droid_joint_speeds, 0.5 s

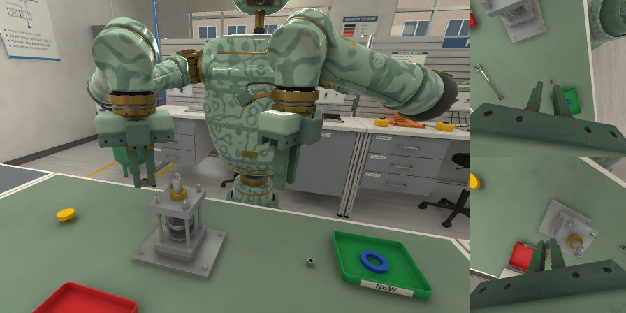R joints 82 22 -62 82 124 -140 -111, 556 -129 166, 1 -1 -100, -61 79 -1, 12. L joints 88 27 -70 95 130 -133 -7, 509 121 178, -1 0 -100, -86 51 1, 21. Torso joints 288. Base. Camera 858 111 351, -91 -21 -37, -24 97 2

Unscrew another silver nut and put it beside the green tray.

[-0.22, 0.55, 0.04, 0.43, -0.09, 0.22, 0.41, 1.00, 0.06, -0.70, -0.01, -0.78, -0.25, 0.06, -0.14, 0.81, 0.000, 0.000, 0.000, 0.000]
